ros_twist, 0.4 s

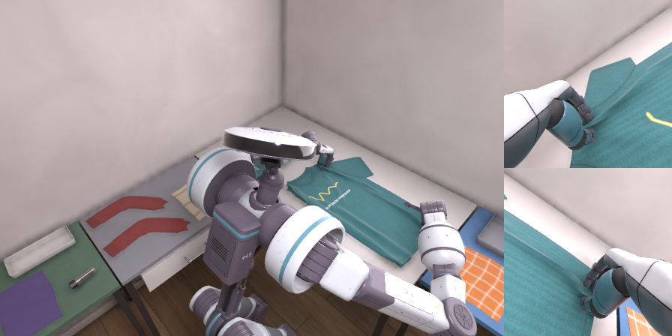R 799 -288 21, 1 0 -100, 100 0 1, 21, tips 21 37 153, 30 81 155, 6 77 154. L 802 299 21, 1 0 -100, -100 0 -1, 19, tips 21 -37 153, 30 -77 155, 6 -76 154. Base. Camera -397 -530 1292, 48 58 -66, 74 -67 -5

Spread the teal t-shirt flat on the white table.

right_twist: {linear: {x: -0.001, y: -0.002, z: 0.000}, angular: {x: 0.00, y: 0.00, z: 0.00}}
right_gripper: {position: 0.009}
right_thumb: {thumb_x: 0.000, thumb_y: 0.014, thumb_z: 0.001}
right_index: {index_x: 0.000, index_y: -0.013, index_z: 0.000}
right_middle: {middle_x: 0.000, middle_y: -0.015, middle_z: 0.000}
left_twist: {linear: {x: -0.002, y: 0.000, z: 0.000}, angular: {x: 0.00, y: 0.00, z: 0.00}}
left_gripper: {position: 0.003}
left_thumb: {thumb_x: 0.002, thumb_y: -0.017, thumb_z: -0.001}
left_index: {index_x: 0.000, index_y: 0.020, index_z: -0.002}
left_middle: {middle_x: 0.000, middle_y: 0.016, middle_z: 0.000}
cmd_vel: {linear: {x: 0.000, y: 0.000}, angular: {z: 0.000}}
